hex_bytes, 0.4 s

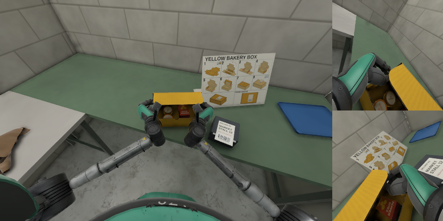R 154 432 416, -22 32 92, 97 0 23, 0, tips 17 40 124, 21 56 126, 4 52 125, -12 49 119, -27 50 109. L -66 429 424, 33 33 88, 94 0 -35, 1, tips 15 -38 124, 22 -54 126, 4 -54 125, -12 -49 120, -27 -49 110. Base. Head 4 46. Camera 569, 0 76 65, 100 0 0

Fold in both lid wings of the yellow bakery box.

8067FF7F7800800800F0680277C82080287680B7FA85E808800852806802840800800800800800800800FFF8058118098008008008008237EC800800800800800800800800800800800
